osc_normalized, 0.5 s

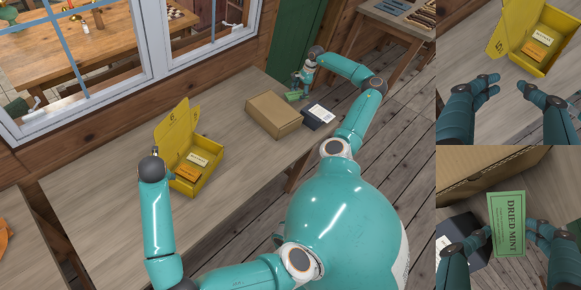R 375 -634 85, 6 8 -100, 72 -69 -1, 54, tips 0 -36 145, 12 35 146, -12 35 146. L 592 209 227, 33 -31 -89, -81 -57 -11, 28, tips 0 23 146, 12 -22 147, -12 -22 147. Base. Camera 204 521 1006, 29 -54 -79, -85 -52 4

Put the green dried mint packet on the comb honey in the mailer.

[0.227, 0.471, 0.216, -0.018, 0.001, -0.270, 0.37, 0.000, 0.000, 0.000, 0.000, 0.000, 0.000, 0.000, 0.000, 0.000, 0.000, 0.000, 0.000, 0.000, 0.000, 0.000, 0.56, 0.000, 0.000, 0.000, 0.000, 0.000, 0.000, 0.000, 0.000, 0.000, 0.000, 0.000, 0.000]
